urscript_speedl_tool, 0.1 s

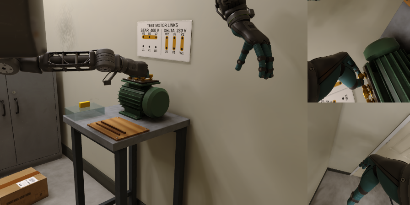R 288 94 733, 2 100 4, 41 3 -91, 96, tips 15 -12 123, 21 106 124, 4 106 125, -13 107 122. L -44 183 1135, 20 36 91, -98 1 21, 8, tips 15 -30 124, 16 -60 126, 6 -45 62, -10 -43 56. Base. Camera 370, 1 26 97, 100 -2 0

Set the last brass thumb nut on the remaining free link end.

speedl(in_tool([0.000, 0.000, 0.000, 0.00, 0.00, 0.00]), a=5) # right
rq_move(0) # right
set_thumb([0.000, 0.000, 0.000]) # right
set_index([0.000, 0.000, 0.000]) # right
set_middle([0.000, 0.000, 0.000]) # right
set_ring([0.000, 0.000, 0.000]) # right
speedl(in_tool([0.000, 0.000, 0.000, 0.00, 0.00, 0.00]), a=5) # left
rq_move(230) # left
set_thumb([0.009, 0.022, 0.001]) # left
set_index([-0.001, -0.022, -0.009]) # left
set_middle([0.000, 0.000, 0.000]) # left
set_ring([0.000, 0.000, 0.000]) # left
set_base([0.000, 0.000, 0.00])
